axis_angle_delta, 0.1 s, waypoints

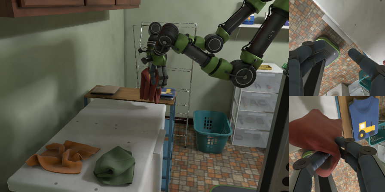R 669 -136 1119, 1 -34 -94, -11 -94 33, 0, tips 0 -10 147, 12 4 148, -12 4 148. L 585 240 1151, 0 0 -100, 63 -78 0, 40, tips 0 29 145, 12 -28 147, -12 -28 147. Base. Camera 446 1292 1496, 17 -92 -36, -98 -19 2

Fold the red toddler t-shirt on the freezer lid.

right position: 0.2 -0.5 0.1; rotation: 0.62 -0.04 -0.78 6.2; gripper: 0.0; thumb: 0.0 1.3 -0.5; index: 0.0 -0.9 -0.4; middle: 0.0 -1.0 -0.4
left position: 0.0 0.0 0.0; rotation: -0.49 -0.87 -0.04 0.7; gripper: 4.1; thumb: 0.0 0.0 0.0; index: 0.0 0.0 0.0; middle: 0.0 -0.1 0.0
base: 0.0 0.0 0.0
